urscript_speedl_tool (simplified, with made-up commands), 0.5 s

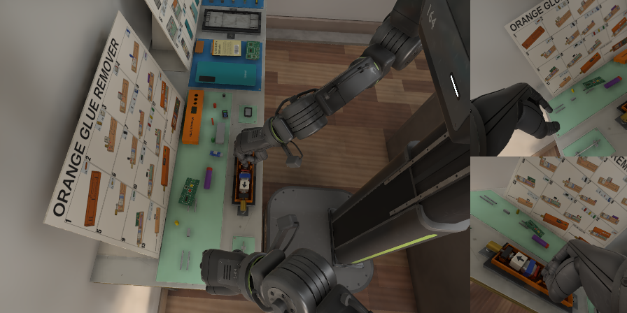R 42 650 308, -2 99 -12, -99 0 15, 0, tips 18 37 67, 14 41 105, 5 37 62, -8 34 56, -19 32 50. L -9 559 78, 1 98 21, 100 1 -6, 9, tips 12 -24 105, 13 -55 105, 6 -36 62, -8 -34 55, -18 -32 50. Base. Camera 687, 2 89 45, 100 -2 0

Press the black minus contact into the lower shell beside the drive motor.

right: speedl(in_tool([0.001, 0.000, 0.005, 0.01, 0.00, 0.00]), a=5)
right: rq_move(255)
right: set_thumb([0.000, 0.000, 0.000])
right: set_index([0.000, 0.000, 0.000])
right: set_middle([0.000, 0.000, 0.000])
right: set_ring([0.000, 0.000, 0.000])
right: set_little([0.000, 0.000, 0.000])
left: speedl(in_tool([0.000, 0.000, 0.000, 0.00, 0.00, 0.00]), a=5)
left: rq_move(225)
left: set_thumb([0.000, 0.000, 0.000])
left: set_index([0.000, 0.000, 0.000])
left: set_middle([0.000, 0.000, 0.000])
left: set_ring([0.000, 0.000, 0.000])
left: set_little([0.000, 0.000, 0.000])
set_base([0.000, 0.000, 0.000])
